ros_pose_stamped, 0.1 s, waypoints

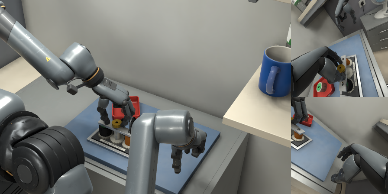R 434 -337 117, 1 0 -100, 100 -6 1, 60, tips 17 9 124, 27 85 125, 6 85 125, -13 40 66. L 495 -92 107, 0 0 -100, -38 92 1, 31, tips 17 -23 124, 26 -70 124, 6 -70 124, -13 -40 66. Camera -315 -601 885, 72 37 -59, 46 -89 1
right_pose: {position: {x: 0.4337, y: -0.3372, z: 0.1169}, orientation: {x: 0.729, y: 0.685, z: 0.003, w: 0.003}}
right_gripper: {position: 0.0596}
right_thumb: {thumb_x: 0.0168, thumb_y: 0.0086, thumb_z: 0.1237}
right_index: {index_x: 0.0270, index_y: 0.0847, index_z: 0.1249}
right_middle: {middle_x: 0.0056, middle_y: 0.0848, middle_z: 0.1247}
right_ring: {ring_x: -0.0131, ring_y: 0.0400, ring_z: 0.0665}
left_pose: {position: {x: 0.4947, y: -0.0915, z: 0.1074}, orientation: {x: 0.196, y: -0.981, z: -0.003, w: 0.002}}
left_gripper: {position: 0.0308}
left_thumb: {thumb_x: 0.0173, thumb_y: -0.0230, thumb_z: 0.1239}
left_index: {index_x: 0.0257, index_y: -0.0704, index_z: 0.1245}
left_middle: {middle_x: 0.0056, middle_y: -0.0701, middle_z: 0.1245}
left_ring: {ring_x: -0.0131, ring_y: -0.0404, ring_z: 0.0663}

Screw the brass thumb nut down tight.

right_pose: {position: {x: 0.4333, y: -0.3371, z: 0.1171}, orientation: {x: 0.730, y: 0.684, z: 0.000, w: 0.000}}
right_gripper: {position: 0.0605}
right_thumb: {thumb_x: 0.0168, thumb_y: 0.0082, thumb_z: 0.1237}
right_index: {index_x: 0.0274, index_y: 0.0849, index_z: 0.1249}
right_middle: {middle_x: 0.0056, middle_y: 0.0849, middle_z: 0.1248}
right_ring: {ring_x: -0.0133, ring_y: 0.0406, ring_z: 0.0658}
left_pose: {position: {x: 0.4948, y: -0.0918, z: 0.1068}, orientation: {x: 0.427, y: -0.904, z: 0.001, w: 0.005}}
left_gripper: {position: 0.0310}
left_thumb: {thumb_x: 0.0176, thumb_y: -0.0241, thumb_z: 0.1239}
left_index: {index_x: 0.0255, index_y: -0.0699, index_z: 0.1244}
left_middle: {middle_x: 0.0056, middle_y: -0.0699, middle_z: 0.1244}
left_ring: {ring_x: -0.0132, ring_y: -0.0403, ring_z: 0.0657}
